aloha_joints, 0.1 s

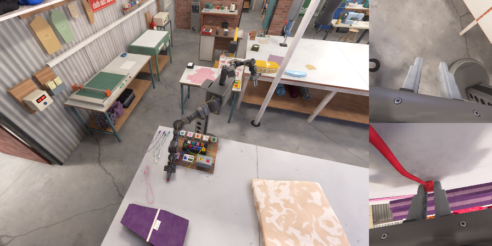R joints 115 134 -137 60 -3 -5 -89, -24 -956 898, 24 -78 -59, 96 29 0, 13. L joints 100 107 -75 127 -80 17 86, 335 523 1165, 46 -27 -85, -50 -87 0, 27. Torso joints 834. Base. Camera 425 -1397 2391, -34 57 -75, 87 50 -1
[1.751, 1.869, -1.303, 2.222, -1.390, 0.304, 1.503, 0.24, 2.015, 2.347, -2.388, 1.040, -0.055, -0.090, -1.551, 0.12, 0.834, 0.000, 0.000, 0.000]

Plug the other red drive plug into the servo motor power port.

[1.750, 1.870, -1.305, 2.219, -1.388, 0.304, 1.499, 0.24, 1.883, 2.343, -2.293, 1.137, -0.117, -0.100, -1.495, 0.00, 0.834, 0.000, 0.000, 0.000]
